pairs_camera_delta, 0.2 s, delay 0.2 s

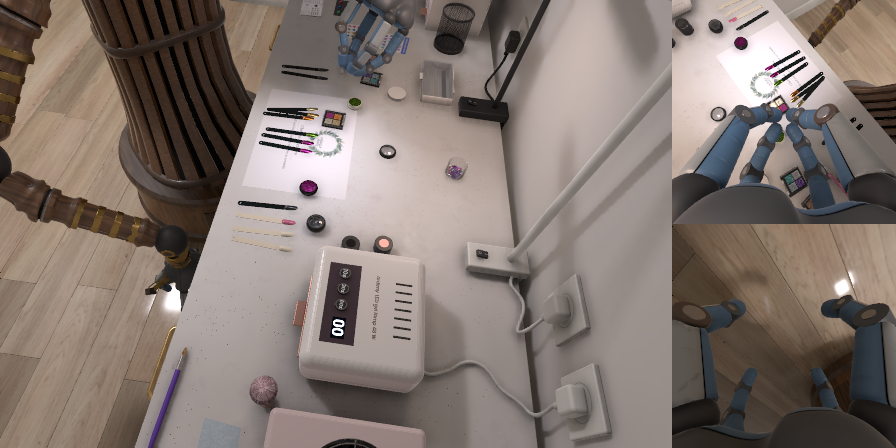R -437 196 1321, -7 54 84, -4 -84 54, 142, tips 0 -81 179, 80 0 180, 0 80 179, -80 0 179. L 34 -337 901, -53 76 38, -83 -37 -42, 15, tips 0 17 179, 17 0 179, 0 -17 179, -17 0 179. Camera 1442, 7 -54 -84

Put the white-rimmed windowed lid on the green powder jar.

R: position x=+48 y=-10 z=+59 rotation rx=+0.6 ry=-4.2 rz=-6.9 grip=+52 thumb thumb_x=+0 thumb_y=-28 thumb_z=-1 index index_x=+29 index_y=+0 index_z=-1 middle middle_x=+0 middle_y=+29 middle_z=-1 ring ring_x=-29 ring_y=+0 ring_z=-1 | L: position x=+0 y=+0 z=+0 grip=+1 thumb thumb_x=+0 thumb_y=-1 thumb_z=+0 index index_x=+0 index_y=+0 index_z=+0 middle middle_x=+0 middle_y=+0 middle_z=+0 ring ring_x=+0 ring_y=+0 ring_z=+0
